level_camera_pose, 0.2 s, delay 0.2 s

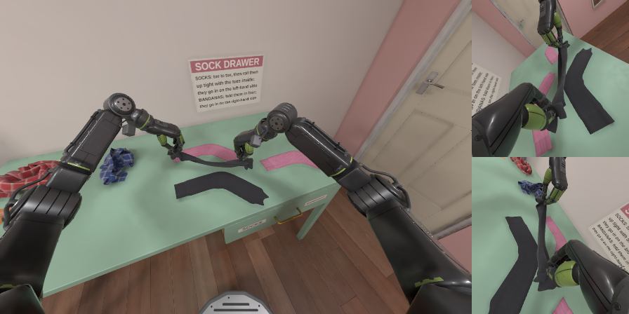R 29 399 430, 0 100 0, -81 0 59, 0, tips 16 51 119, 18 57 126, 3 52 124, -12 49 122, -28 51 109. L -236 394 467, 0 100 1, -92 1 -39, 0, tips 16 -48 121, 16 -61 126, 4 -54 125, -12 -50 122, -28 -52 109. Base. Head 0 42. Camera 737, 0 67 74, 100 0 0
R507600358500600500419500559000t500500500i500500500m500500500r500500500l500500500 L441598367500600501408501461000t500500500i500500500m500500500r500500500l500500500 B500500500 E500500

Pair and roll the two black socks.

R508601358t503518489i502480491m501494497r500501500l500501500 L442600367500600501408500461000t503478488i504522491m500506497
